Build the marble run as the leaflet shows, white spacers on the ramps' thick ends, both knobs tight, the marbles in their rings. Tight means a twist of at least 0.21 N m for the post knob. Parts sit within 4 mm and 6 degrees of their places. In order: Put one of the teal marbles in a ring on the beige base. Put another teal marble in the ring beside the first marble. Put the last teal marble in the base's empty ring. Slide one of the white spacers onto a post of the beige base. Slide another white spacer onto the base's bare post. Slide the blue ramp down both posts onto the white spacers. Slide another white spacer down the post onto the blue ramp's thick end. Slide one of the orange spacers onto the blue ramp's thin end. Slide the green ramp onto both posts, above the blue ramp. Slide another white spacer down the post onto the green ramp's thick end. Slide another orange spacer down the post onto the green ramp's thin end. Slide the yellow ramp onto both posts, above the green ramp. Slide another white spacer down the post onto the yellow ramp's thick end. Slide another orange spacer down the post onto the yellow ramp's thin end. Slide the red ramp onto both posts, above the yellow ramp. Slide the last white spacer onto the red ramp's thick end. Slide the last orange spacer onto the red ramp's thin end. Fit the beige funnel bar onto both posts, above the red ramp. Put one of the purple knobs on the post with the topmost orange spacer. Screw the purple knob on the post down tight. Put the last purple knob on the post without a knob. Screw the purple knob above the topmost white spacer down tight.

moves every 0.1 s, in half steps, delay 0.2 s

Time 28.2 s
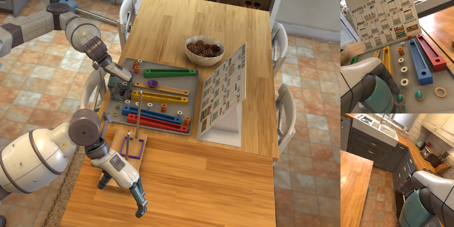C541 R495767456500600500585500447119t521486652i530630654m506630655e378771441 L483832649502598482401500487012t521465653i523419655m509445593e398800754

L502504499
L502502499
Li500500499
L500502500
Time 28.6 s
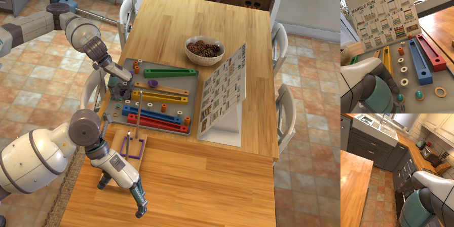C541 R495767456500600500585500447119t521486652i530630654m506630655e378771441 L484832649502598482401500487013t521465653i523419655m509445593e398800754

hold
hold
Lt500497500i500499501
Lt500494500i500502501
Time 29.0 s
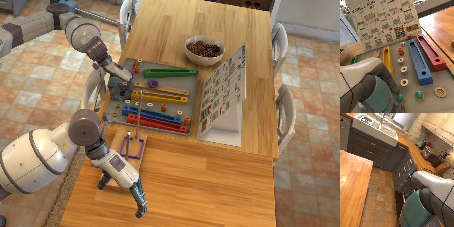C541 R495767456500600500585500447119t521486652i530630654m506630655e378771441 L484832649502598482401500487012t521465653i523419654m509445593e398800754

Li500504501
Lt500493500i500506500
Lt500493500i501507500
Lt500493499i501507499
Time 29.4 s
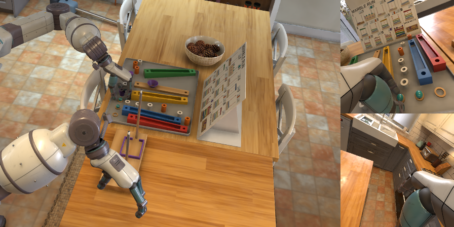C541 R495767456500600500585500447119t521486652i530630654m506630655e378771441 L483832649502598482401499487007t521461654i523422655m509445593e398800754

Lt500491499i500502500
Lt501494498i501505499
Lt501491497i502508498m500500497
Lm500501496
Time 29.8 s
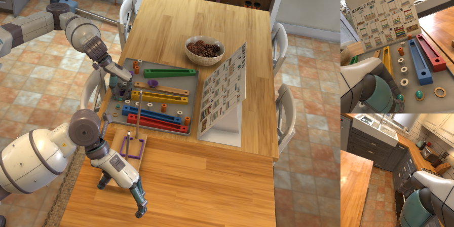C541 R495767456500600500585500447119t521486652i530630654m506630655e378771441 L483832649502598482401499487003t521458654i524425656m509445593e398800754

Lm500501496
Lm500500496
Lm500500496
hold
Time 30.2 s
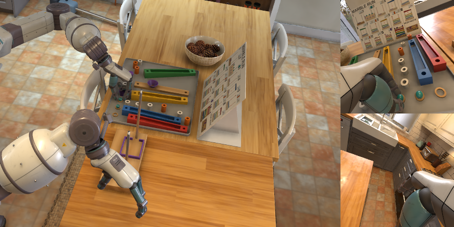C541 R495767456500600500585500447119t521486652i530630654m506630655e378771441 L484832649502598482401500487002t521458654i525426656m509446588e398800754

Lm500500496
L500498500
L502476499
L502448499t501493499i500507498m500499498
